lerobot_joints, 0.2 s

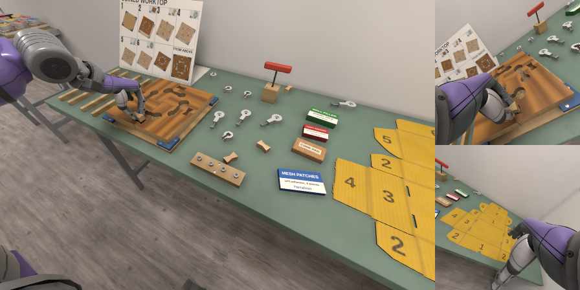R joints 118 117 -38 127 107 -93 26, 277 -417 283, 0 0 -100, 99 -17 0, 96, tips 15 -12 123, 21 106 124, 4 106 125, -13 107 122. L joints 106 106 -79 121 77 -49 25, 416 439 65, 1 0 -100, -100 -5 -1, 9, tips 15 -33 124, 24 -56 126, 6 -57 126, -10 -43 56. Torso joints 353. Base. Head 28 49. Camera 177 37 379, 58 31 -76, 47 -88 0
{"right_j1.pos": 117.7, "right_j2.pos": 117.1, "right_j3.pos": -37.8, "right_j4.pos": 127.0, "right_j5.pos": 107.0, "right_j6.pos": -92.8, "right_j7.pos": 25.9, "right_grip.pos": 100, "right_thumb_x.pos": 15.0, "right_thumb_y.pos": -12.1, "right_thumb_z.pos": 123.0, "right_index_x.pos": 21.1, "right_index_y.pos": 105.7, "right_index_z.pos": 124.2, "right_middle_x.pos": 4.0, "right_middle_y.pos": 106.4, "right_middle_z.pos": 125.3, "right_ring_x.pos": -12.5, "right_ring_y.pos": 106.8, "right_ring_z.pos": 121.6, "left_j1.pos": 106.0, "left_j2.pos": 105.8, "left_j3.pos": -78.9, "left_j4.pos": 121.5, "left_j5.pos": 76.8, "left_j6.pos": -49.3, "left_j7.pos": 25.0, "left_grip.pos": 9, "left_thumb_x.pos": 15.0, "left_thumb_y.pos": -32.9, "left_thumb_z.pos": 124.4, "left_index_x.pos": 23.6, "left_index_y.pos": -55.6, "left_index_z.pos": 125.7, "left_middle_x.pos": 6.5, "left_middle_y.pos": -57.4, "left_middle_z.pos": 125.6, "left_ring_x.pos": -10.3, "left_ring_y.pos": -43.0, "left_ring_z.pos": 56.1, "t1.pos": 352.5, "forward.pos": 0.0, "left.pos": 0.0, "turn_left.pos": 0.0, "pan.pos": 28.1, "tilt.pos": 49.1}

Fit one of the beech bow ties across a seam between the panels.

{"right_j1.pos": 117.7, "right_j2.pos": 117.1, "right_j3.pos": -37.8, "right_j4.pos": 127.0, "right_j5.pos": 107.0, "right_j6.pos": -92.8, "right_j7.pos": 25.9, "right_grip.pos": 100, "right_thumb_x.pos": 14.9, "right_thumb_y.pos": -12.0, "right_thumb_z.pos": 123.1, "right_index_x.pos": 21.1, "right_index_y.pos": 105.6, "right_index_z.pos": 124.3, "right_middle_x.pos": 3.9, "right_middle_y.pos": 106.3, "right_middle_z.pos": 125.3, "right_ring_x.pos": -12.6, "right_ring_y.pos": 106.7, "right_ring_z.pos": 121.6, "left_j1.pos": 105.6, "left_j2.pos": 105.7, "left_j3.pos": -79.6, "left_j4.pos": 121.4, "left_j5.pos": 76.0, "left_j6.pos": -48.3, "left_j7.pos": 25.4, "left_grip.pos": 0, "left_thumb_x.pos": 16.8, "left_thumb_y.pos": -45.6, "left_thumb_z.pos": 120.5, "left_index_x.pos": 22.7, "left_index_y.pos": -48.9, "left_index_z.pos": 123.8, "left_middle_x.pos": 6.0, "left_middle_y.pos": -51.9, "left_middle_z.pos": 123.2, "left_ring_x.pos": -10.3, "left_ring_y.pos": -43.0, "left_ring_z.pos": 56.1, "t1.pos": 352.5, "forward.pos": 0.0, "left.pos": 0.2, "turn_left.pos": 0.0, "pan.pos": 28.0, "tilt.pos": 49.1}
